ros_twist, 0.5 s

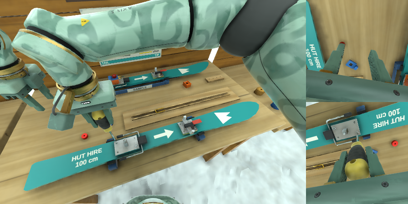R 331 145 222, 0 0 -100, -28 96 0, 33. L 428 392 195, 0 1 -100, 100 2 0, 46. Base. Head 0 49. Camera 153 1 508, 66 0 -75, 0 -100 0

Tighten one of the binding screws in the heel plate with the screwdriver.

right_twist: {linear: {x: -0.011, y: -0.001, z: -0.002}, angular: {x: 0.00, y: 0.00, z: 0.00}}
right_gripper: {position: 0.000}
left_twist: {linear: {x: 0.000, y: 0.000, z: 0.000}, angular: {x: 0.00, y: 0.00, z: 0.00}}
left_gripper: {position: 0.046}
cmd_vel: {linear: {x: 0.000, y: 0.000}, angular: {z: 0.000}}
head: {pan: 0.00, tilt: 0.00}
